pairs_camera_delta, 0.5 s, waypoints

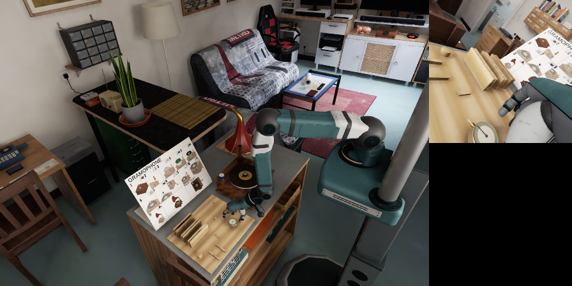R 87 362 1253, -12 81 58, -98 -19 6, 39, tips 15 10 125, 15 83 126, 6 44 74. Base. Camera 1107, -7 -79 -60

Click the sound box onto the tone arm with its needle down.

position x=+0 y=+2 z=-3 rotation rx=+23.8 ry=-21.5 rz=-18.5 grip=+1 thumb thumb_x=+0 thumb_y=+0 thumb_z=+0 index index_x=+0 index_y=+0 index_z=+0 middle middle_x=+0 middle_y=+0 middle_z=-1 | base forward=+0 left=+0 turn_left=+0.0
